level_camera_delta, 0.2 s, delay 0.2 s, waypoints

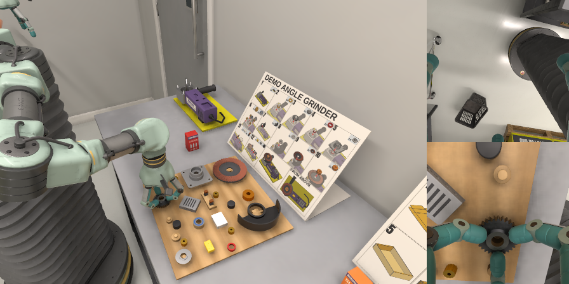R -155 634 548, 0 100 0, -100 0 2, 29, tips 0 -22 132, 19 11 133, -20 11 133. L -786 324 1147, 0 100 0, 95 0 -32, 142, tips 0 82 147, 71 -41 147, -71 -41 147. Base. Camera 663, 0 61 79, 100 0 0

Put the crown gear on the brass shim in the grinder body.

R500500500501501499490t500505500i496497500m505497499 L500500500500500500500 B500500500
